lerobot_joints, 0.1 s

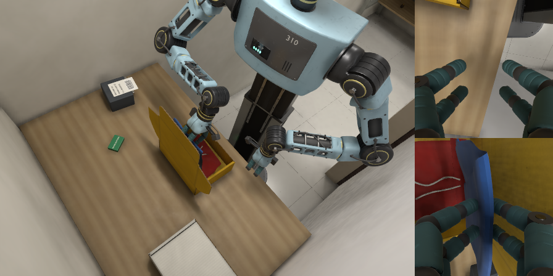R joints 21 32 -67 124 10 -98 82, 349 -89 212, 36 -8 -93, 91 -19 37, 9, tips 18 -13 129, 19 12 129, -19 12 129, -19 -12 128. L joints -12 42 -50 127 15 -86 58, 206 147 123, 0 0 -100, -100 2 0, 40, tips 19 29 131, 19 -28 131, -19 -28 131, -19 28 131. Torso joints 922. Base. Camera 773 209 1129, -45 -24 -86, -64 76 12
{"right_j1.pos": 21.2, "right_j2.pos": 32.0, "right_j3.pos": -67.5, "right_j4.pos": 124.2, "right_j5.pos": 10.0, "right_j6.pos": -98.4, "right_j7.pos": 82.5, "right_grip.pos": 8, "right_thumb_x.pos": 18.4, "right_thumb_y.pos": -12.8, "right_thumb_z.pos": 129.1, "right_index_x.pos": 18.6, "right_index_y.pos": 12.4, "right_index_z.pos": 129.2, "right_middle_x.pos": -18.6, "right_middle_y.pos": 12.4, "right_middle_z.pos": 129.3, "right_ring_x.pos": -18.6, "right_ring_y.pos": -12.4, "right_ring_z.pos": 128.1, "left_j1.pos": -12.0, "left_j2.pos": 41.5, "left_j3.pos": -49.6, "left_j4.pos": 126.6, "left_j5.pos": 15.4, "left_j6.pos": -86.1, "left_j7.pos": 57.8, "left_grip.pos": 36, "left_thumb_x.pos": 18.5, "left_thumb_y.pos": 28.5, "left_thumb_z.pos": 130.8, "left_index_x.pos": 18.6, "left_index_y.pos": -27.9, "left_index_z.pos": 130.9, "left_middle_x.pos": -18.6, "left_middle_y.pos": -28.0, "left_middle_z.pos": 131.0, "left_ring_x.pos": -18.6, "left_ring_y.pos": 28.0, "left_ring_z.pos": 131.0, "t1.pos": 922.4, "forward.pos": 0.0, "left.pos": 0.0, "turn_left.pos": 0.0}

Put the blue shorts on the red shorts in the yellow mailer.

{"right_j1.pos": 19.9, "right_j2.pos": 31.9, "right_j3.pos": -68.5, "right_j4.pos": 118.4, "right_j5.pos": 8.0, "right_j6.pos": -92.0, "right_j7.pos": 82.4, "right_grip.pos": 0, "right_thumb_x.pos": 18.5, "right_thumb_y.pos": 5.0, "right_thumb_z.pos": 120.8, "right_index_x.pos": 18.6, "right_index_y.pos": -14.3, "right_index_z.pos": 114.4, "right_middle_x.pos": -18.6, "right_middle_y.pos": -14.1, "right_middle_z.pos": 115.0, "right_ring_x.pos": -18.6, "right_ring_y.pos": 19.2, "right_ring_z.pos": 105.0, "left_j1.pos": -12.0, "left_j2.pos": 41.6, "left_j3.pos": -49.6, "left_j4.pos": 126.6, "left_j5.pos": 15.4, "left_j6.pos": -86.0, "left_j7.pos": 57.8, "left_grip.pos": 36, "left_thumb_x.pos": 18.5, "left_thumb_y.pos": 28.3, "left_thumb_z.pos": 130.2, "left_index_x.pos": 18.6, "left_index_y.pos": -27.6, "left_index_z.pos": 131.1, "left_middle_x.pos": -18.6, "left_middle_y.pos": -27.5, "left_middle_z.pos": 131.0, "left_ring_x.pos": -18.6, "left_ring_y.pos": 27.7, "left_ring_z.pos": 130.7, "t1.pos": 922.4, "forward.pos": 0.0, "left.pos": 0.0, "turn_left.pos": 0.0}
